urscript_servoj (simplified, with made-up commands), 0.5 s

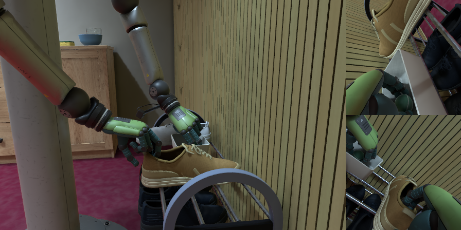R joints 2 8 -64 45 85 31 -49, 324 -36 468, 28 10 -96, 91 30 30, 34, tips 15 23 124, 23 72 126, 6 71 125, -10 40 67, -21 39 60. L joints 22 10 -93 18 -106 -22 134, 419 202 427, 39 31 -87, -56 83 4, 30, tips 14 -30 126, 22 -74 128, 3 -77 130, -9 -33 67, -20 -33 62. Camera 536 -641 727, -21 95 -22, 98 21 -2
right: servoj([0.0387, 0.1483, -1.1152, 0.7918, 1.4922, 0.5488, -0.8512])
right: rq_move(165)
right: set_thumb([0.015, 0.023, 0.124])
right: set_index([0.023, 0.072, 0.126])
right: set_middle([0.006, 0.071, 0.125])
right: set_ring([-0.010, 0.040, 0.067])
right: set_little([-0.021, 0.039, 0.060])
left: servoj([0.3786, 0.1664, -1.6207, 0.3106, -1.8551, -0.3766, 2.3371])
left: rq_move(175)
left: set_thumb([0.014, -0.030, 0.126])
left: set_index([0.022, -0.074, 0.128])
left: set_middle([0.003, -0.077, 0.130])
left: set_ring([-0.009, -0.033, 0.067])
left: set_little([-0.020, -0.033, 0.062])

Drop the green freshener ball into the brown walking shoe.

right: rq_move(197)
right: set_thumb([0.015, 0.029, 0.124])
right: set_index([0.023, 0.062, 0.125])
right: set_middle([0.006, 0.064, 0.125])
right: set_ring([-0.010, 0.040, 0.066])
left: servoj([0.3101, 0.3146, -1.3557, 0.6363, -1.6346, -0.2787, 1.8467])
left: rq_move(210)
left: set_thumb([0.015, -0.028, 0.124])
left: set_index([0.022, -0.069, 0.127])
left: set_middle([0.003, -0.070, 0.129])
left: set_ring([-0.009, -0.032, 0.068])
left: set_little([-0.019, -0.034, 0.062])
